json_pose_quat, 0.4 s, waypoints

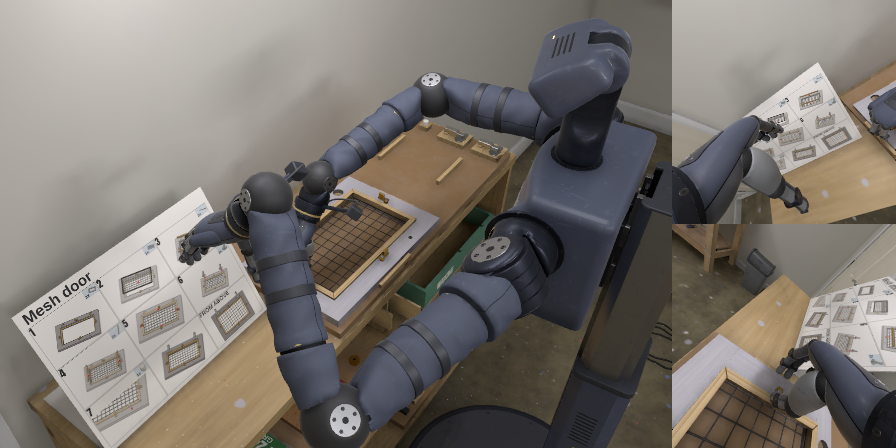R 505 155 923, 0 0 -100, 9 100 0, 27, tips 16 26 125, 24 67 125, 6 67 125, -10 40 66, -21 39 60. L 481 374 1168, 0 0 -100, -100 0 0, 96, tips 15 12 123, 21 -106 124, 4 -106 125, -13 -107 122, -28 -104 102. Base. Camera -81 951 1954, 39 -64 -66, -85 -52 0
{"right": {"position": [0.505, 0.155, 0.923], "rotation": [0.001, -0.045, -0.999, 0.000], "gripper": 0.027, "thumb": [0.016, 0.026, 0.125], "index": [0.024, 0.067, 0.125], "middle": [0.006, 0.067, 0.125], "ring": [-0.010, 0.040, 0.066], "little": [-0.021, 0.039, 0.060]}, "left": {"position": [0.481, 0.374, 1.168], "rotation": [0.001, 0.708, -0.707, 0.000], "gripper": 0.096, "thumb": [0.015, 0.012, 0.123], "index": [0.021, -0.106, 0.124], "middle": [0.004, -0.106, 0.125], "ring": [-0.013, -0.107, 0.122], "little": [-0.028, -0.104, 0.102]}, "base": [0.000, 0.000, 0.000]}

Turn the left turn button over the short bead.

{"right": {"position": [0.499, 0.154, 0.937], "rotation": [0.000, -0.050, -0.999, -0.002], "gripper": 0.028, "thumb": [0.015, 0.024, 0.125], "index": [0.024, 0.068, 0.125], "little": [-0.022, 0.039, 0.059]}, "base": [0.000, 0.000, -0.001]}
